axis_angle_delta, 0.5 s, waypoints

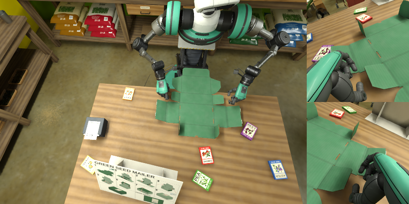R 485 -183 828, -1 34 -94, 100 2 0, 16, tips 17 25 106, 17 69 108, 6 43 74, -10 40 66, -21 39 60. L 478 219 828, 1 -35 -94, -100 -2 0, 16, tips 17 -25 106, 17 -69 108, 6 -43 74, -10 -40 66, -22 -39 60. Base. Camera 969 -195 1778, -40 -8 -91, -12 99 -4

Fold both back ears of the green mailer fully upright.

right position: -0.7 1.9 -4.5; rotation: -0.16 0.98 0.16 0.1; gripper: 1.6; thumb: 0.0 0.0 0.0; index: 0.0 -0.1 0.0; middle: 0.0 0.0 -0.1; ring: 0.0 0.0 -0.1; little: 0.0 0.0 0.0
left position: -0.3 -2.0 -4.5; rotation: 0.78 0.17 -0.61 0.6; gripper: 1.5; thumb: 0.1 0.0 0.0; index: -0.1 0.0 0.0; middle: 0.0 0.0 -0.1; ring: 0.0 0.0 0.0; little: 0.1 0.0 0.0
base: 0.0 0.0 0.0
